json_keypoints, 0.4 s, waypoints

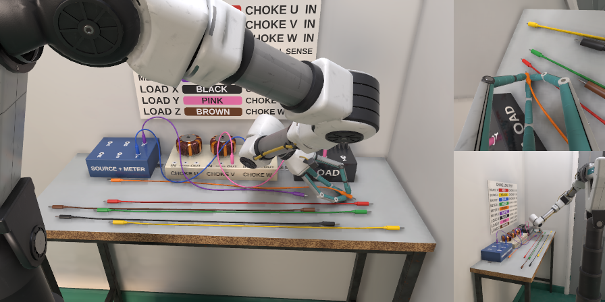R 352 -704 18, -19 -74 -65, 16 63 -76, 8, tips 0 -14 199, 8 3 199, -8 3 199. Base. Camera -383 -293 616, 86 -10 -50, -14 -99 -3
{"arm": {"points": [375.0, -615.2, 95.8, 349.8, -712.5, 28.8, 354.2, -695.2, 7.7], "thumb": [0.0, -14.1, 199.1], "index": [7.6, 3.1, 199.3], "middle": [-7.8, 2.6, 199.3]}, "base": [0.0, 0.0, 0.000]}

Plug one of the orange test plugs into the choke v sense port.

{"arm": {"points": [375.9, -614.7, 110.2, 350.4, -709.4, 40.2, 353.7, -696.8, 24.9], "thumb": [0.0, -7.4, 197.0], "index": [-2.4, -1.2, 195.1], "middle": [3.1, -1.8, 195.3]}, "base": [0.1, 0.1, 0.000]}
